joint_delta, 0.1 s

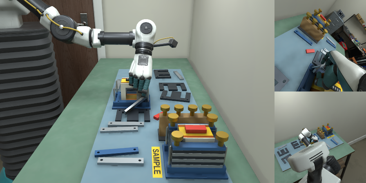R joints 41 27 46 -13 -96 91, 459 -571 64, -6 9 -99, -39 -92 -7, 16, tips 17 26 107, 17 71 108, 7 43 75, -10 40 67, -21 39 59. Torso joints 385. Base. Camera 216 -1242 398, 28 87 -41, 95 -32 -1

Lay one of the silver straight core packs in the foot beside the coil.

R499504521503481494498t500500500i500497499m500500500r500500500l500500500 B500500500
